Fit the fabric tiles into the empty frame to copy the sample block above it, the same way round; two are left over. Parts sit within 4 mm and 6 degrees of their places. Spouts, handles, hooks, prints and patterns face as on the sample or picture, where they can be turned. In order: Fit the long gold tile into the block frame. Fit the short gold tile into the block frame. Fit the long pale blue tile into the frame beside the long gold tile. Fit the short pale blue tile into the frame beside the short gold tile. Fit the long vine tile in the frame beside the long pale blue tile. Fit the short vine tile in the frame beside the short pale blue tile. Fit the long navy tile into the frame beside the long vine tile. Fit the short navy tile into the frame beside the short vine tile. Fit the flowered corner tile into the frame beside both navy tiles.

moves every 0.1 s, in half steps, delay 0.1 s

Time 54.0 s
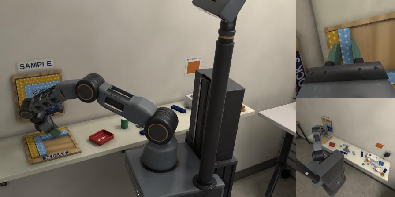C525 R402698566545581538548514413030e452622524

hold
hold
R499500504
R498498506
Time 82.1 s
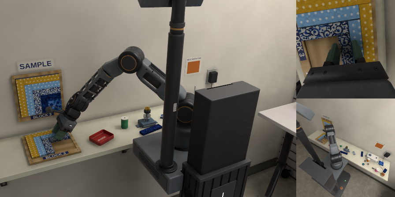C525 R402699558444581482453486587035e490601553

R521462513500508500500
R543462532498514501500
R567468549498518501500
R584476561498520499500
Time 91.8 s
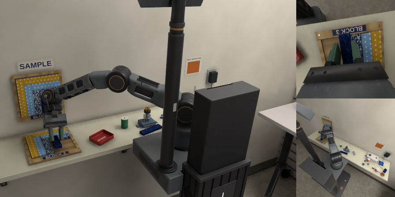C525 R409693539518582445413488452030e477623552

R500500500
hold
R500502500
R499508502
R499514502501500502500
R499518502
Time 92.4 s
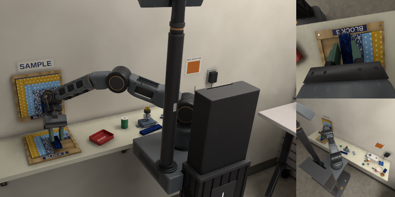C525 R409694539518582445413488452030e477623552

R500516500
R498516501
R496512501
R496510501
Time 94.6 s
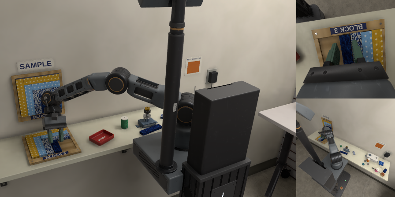C525 R408694539516582446412487454035e478623552

R573448543501526484500
R592460555500530479500
R596466554498530479500
R596472554498532480500
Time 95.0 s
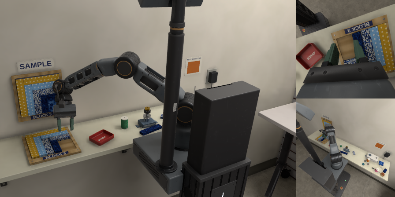C525 R423681548514581443404496472041e491601557

R596476556499534481500
R598476557499536483500
R596478556499536483500
R595480558498538485500
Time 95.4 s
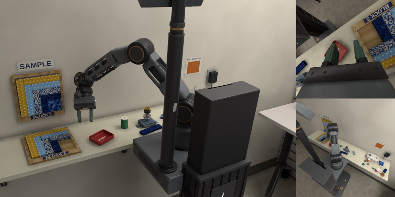C525 R443676558508579439400508496041e505589561

R595482558498540485500
R595482558500544487500
R593482557501546490500
R595484558501548490500
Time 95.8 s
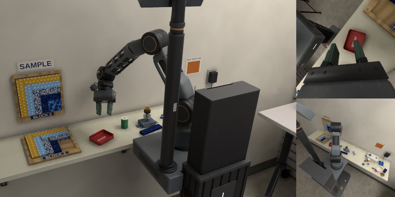C525 R461673569499578437404516522041e516582563

R595486560499550489500
R594490562498552491500
R594494562500554492500
R595498560500556492500
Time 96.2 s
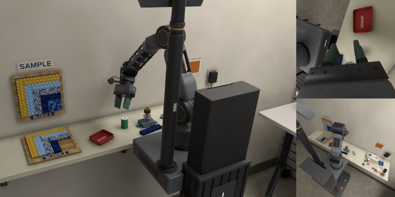C525 R480670580481578440419522554041e531576562

R593504559498558491500
R590508561497558491500
R592510561497558491500
R592510561498558491500
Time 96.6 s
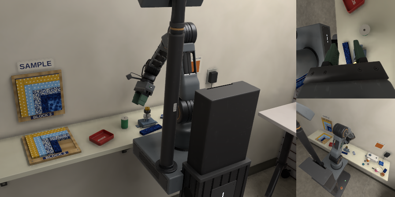C525 R502671593461579452453527584041e544573560

R594510562498558493500
R596512562498558493500
R598514563498556493500
R598512563498554493500
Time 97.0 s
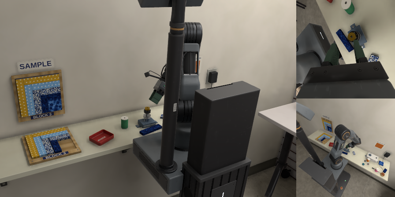C525 R519672604449580468487530594041e549573560

R600512564500554494500
R602514564500550494500
R602514564500546494500
R602516564500544492500
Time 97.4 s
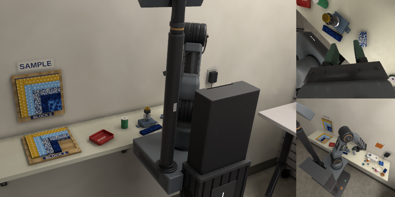C525 R542675618443582489528531591041e557575566

R602514562502542492500
R602514562504540493500
R604514563504538493500
R604516563504536493500
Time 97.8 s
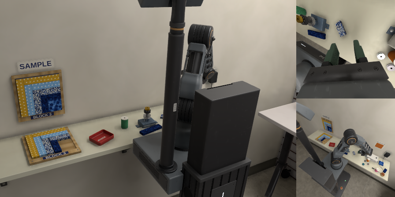C525 R563678630447584507554528579041e565579572

R604514563504534493500
R604514563506532493500
R605516561507530492500
R605516561507530492500
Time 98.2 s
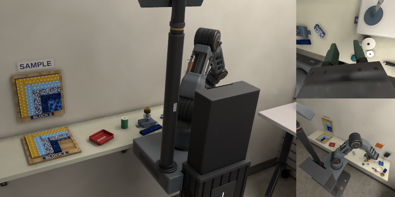C525 R582680640453586520571524567041e572583576

R605516561509528492500
R605516561509528490500
R605516561509526490500
R605516561511524491500
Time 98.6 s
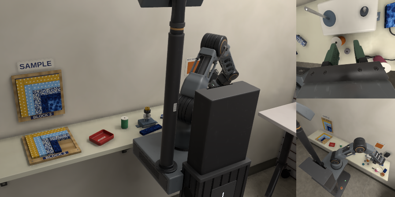C525 R604683652463587533584517552041e581590582

R605516561511524491500
R605518561513524491500
R605518561514524489500
R605522561514524489500
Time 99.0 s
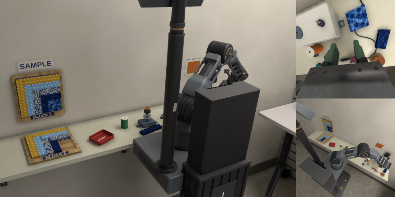C525 R628687666476585546593507536041e592604589

R602524558514522489500
R578530545511518493500
R553532531507514496500
R526530516
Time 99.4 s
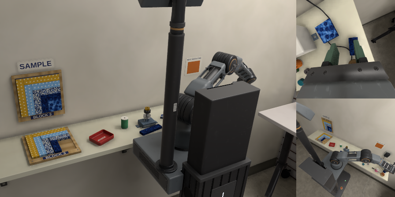C525 R645691675487583554597500524041e598615592

R510524507502504499500
R502512501500502500500
hold
hold
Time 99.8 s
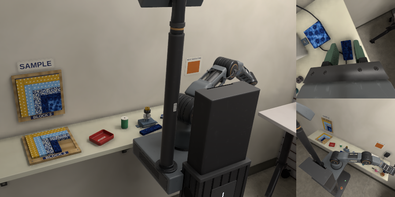C525 R648695677489582556598499520041e600620593

hold
R499506502
R499510502
R499516502
R499518502
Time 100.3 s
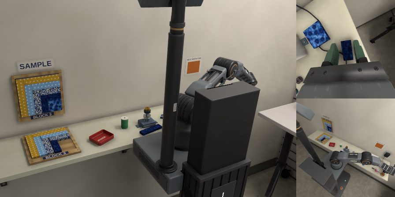C525 R648697677489582556598499520041e600621594

R499518502
R500514500
R498510499
R498506499500502500500
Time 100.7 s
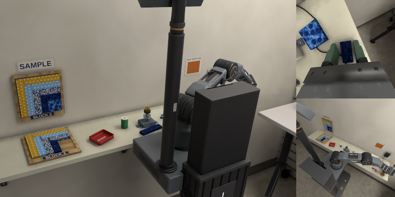C525 R648700677489582556598499520041e601623594

hold
hold
hold
R501500498500500500487
hold
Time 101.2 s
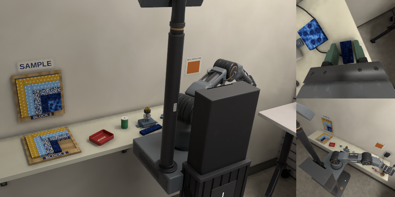C525 R648701677490582556598499519041e601623594

hold
hold
hold
R500500500501500498496
hold
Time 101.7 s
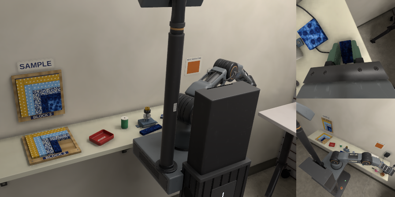C525 R648701677490582556598499519030e601623594

hold
R499486502
R499468502502502501500
R498442499506510500500
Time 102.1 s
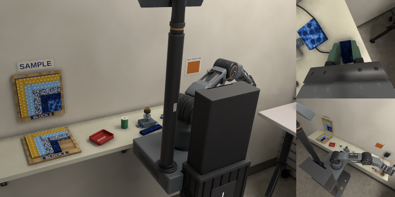C525 R648699677490582556598498519030e600621594

R491426495510520501500
R461424484508526507500
R429438472505526512500
R408452464502528513500
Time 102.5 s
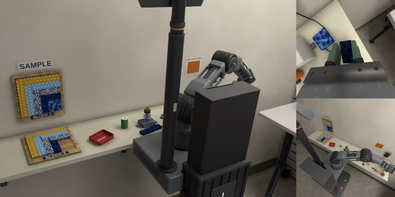C525 R643685675497578562600501504030e593604588

R399462459500528515500
R398470457498528512500
R396472458499526510500
R396474458502526509500
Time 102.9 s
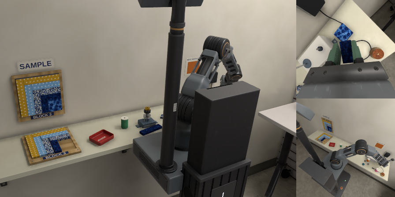C525 R625678668502578563599508487030e582591582

R396476456502526509500
R396478456500524506500
R398480457501522504500
R396482456503520505500
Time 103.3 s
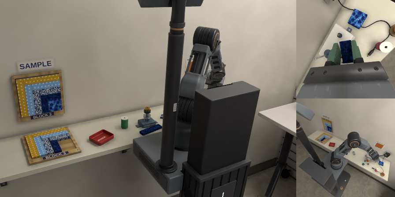C525 R601672658510577563593514467030e564578569

R396484456503520505500
R398486457503518503500
R398488457503514503500
R399490455501512502500
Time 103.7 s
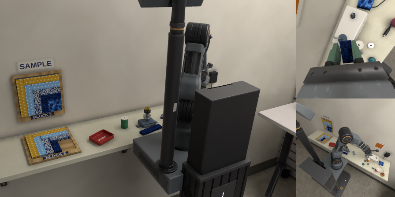C525 R579669649517576563587518455030e554573557

R397492454501510502500
R395494454502508501500
R395494454504506501500
R395496454501504502500
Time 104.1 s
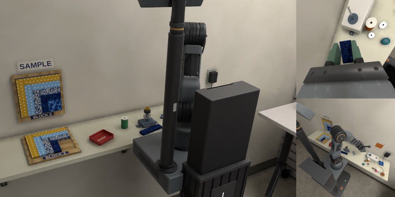C525 R558667639521574563584520449030e550571546

R394498451501502502500
R395502452
R394502449498500499500
R394504449
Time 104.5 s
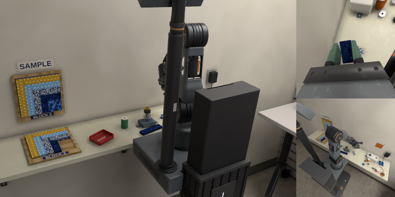C525 R539667630522574564582521448030e549571542

R394506449496500499500
R397508448497500497500
R395508445497502495500
R398510444497504495500
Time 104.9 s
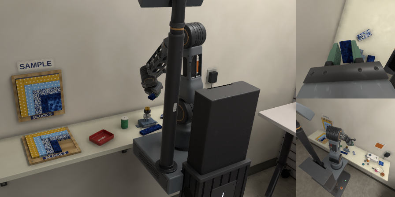C525 R515668618524575562582518446030e544571546

R398512444498504493500
R398512442498506493500
R399512440500510494500
R401514441500514494500
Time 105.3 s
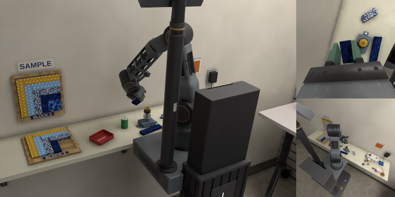C525 R494670606530574560581514442030e530574549

R401516441500516494500
R401516439501518496500
R402518437501520498500
R402518437500520500500
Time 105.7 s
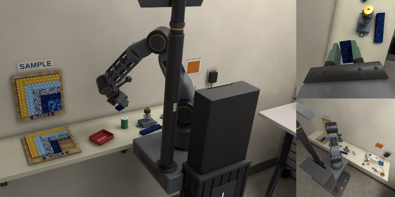C525 R474672593541572556573511433030e512581549

R402520437500522500500
R404520438499522502500
R403522435499524504500
R402522437498524506500
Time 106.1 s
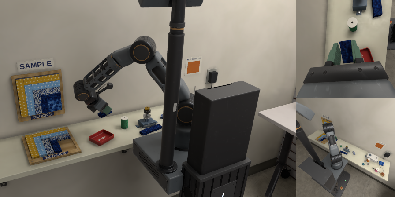C525 R455676580549572549562511422030e496593546

R402524437496522507500
R404526438493520508500
R404528438492520512500
R403532439495510515500
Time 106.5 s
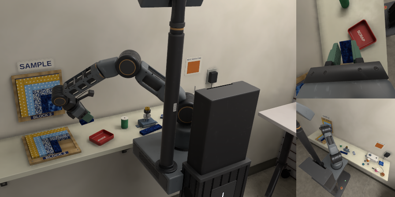C525 R437680568552575540550511414030e486604543

R405536442499498518500
R425546457499494516500
R455550476
R479544494499498504500
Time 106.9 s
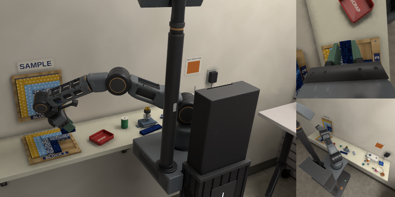C525 R418688556545581537546514412030e476624538

R492530500500498500500
hold
R501504502
hold
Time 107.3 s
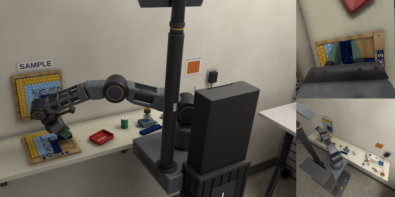C525 R417693555544582537547514413030e475627538

hold
hold
hold
R498506501498500499500
R496514501
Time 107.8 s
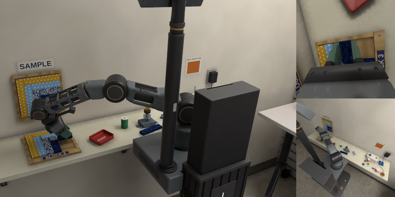C525 R417693555544582537547514413030e475627538

R498518501498500499500
R500514500
R500514500
R498514501
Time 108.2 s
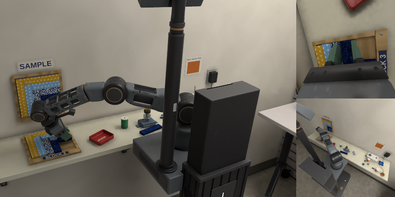C525 R416697555545582536547513413030e474630538

R496512501
R498506501
hold
R502502501500500500510
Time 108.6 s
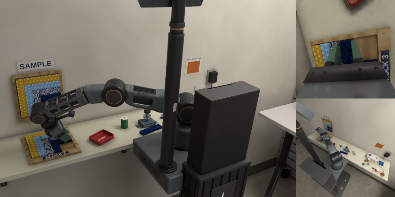C525 R416698556545582536547513413030e474632538

R502502501500500500505
R500500500
hold
hold
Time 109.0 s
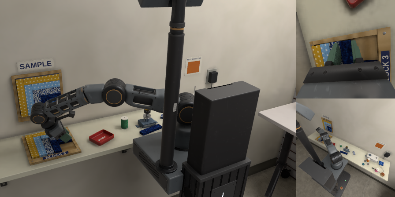C525 R416699556545582536547513413035e474632538

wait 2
R499500504
R498500506
R498500506
hold
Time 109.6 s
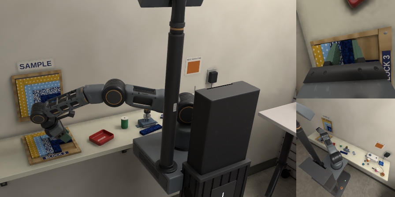C525 R415699556545582536547513413035e474633539

hold
hold
R501488498
R502472499498498499538
R513454506498494499500
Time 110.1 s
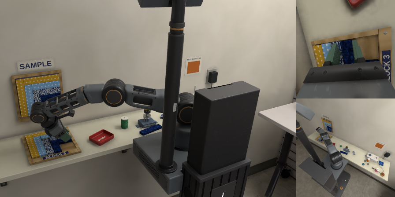C525 R415696556545582536547513413035e474631539

R526442516497490497500
R556446529493486489500
R584458540491486481500
R603468548492488479500
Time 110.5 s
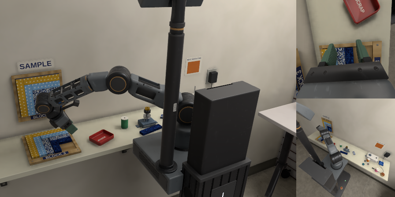C525 R424687560546581537554507416057e478619540

R606472549492490479500
R606474549489492482500
R606474551488492484500
R608474551488492486500
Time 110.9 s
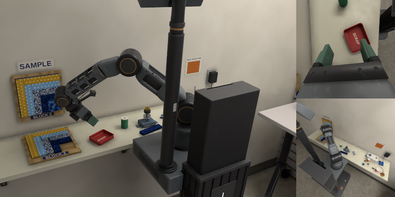C525 R448681572554577534561492421073e492597546

R606476549489494488500
R605478548488498492500
R606480551487500494500
R606480551487500496500
